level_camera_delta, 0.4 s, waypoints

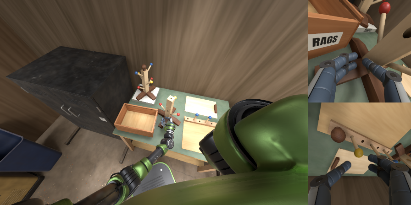R 577 712 382, -38 87 31, -89 -25 -38, 36, tips 0 -27 146, 12 26 147, -12 26 147. L 96 820 432, -23 40 89, 79 -45 41, 10, tips 0 14 145, 12 -13 147, -12 -13 147. Camera 882, 0 80 60, 100 0 0

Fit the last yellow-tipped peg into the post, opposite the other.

R494530504500500500499t500500499i500500500m500500500 L498510498500500499508t500500500i500500499m500485503
